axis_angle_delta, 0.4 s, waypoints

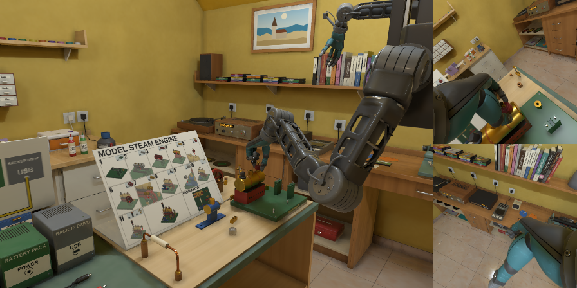R 492 -417 559, 36 33 -87, 4 -94 -34, 96, tips 15 -12 123, 21 106 124, 4 106 125, -13 107 122. L 486 156 144, -1 0 -100, -99 17 1, 15, tips 13 -26 125, 19 -67 125, 7 -44 70, -11 -42 62. Base. Camera -122 1103 503, 64 -73 -24, -75 -66 1

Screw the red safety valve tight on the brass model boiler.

right position: 0.0 0.0 0.0
left position: 0.0 0.0 0.0; gripper: 0.0; thumb: 0.1 -1.6 -0.4; index: -0.2 1.8 -0.4; middle: 0.0 0.0 0.0; ring: 0.0 0.0 0.0
base: 0.0 0.0 0.0
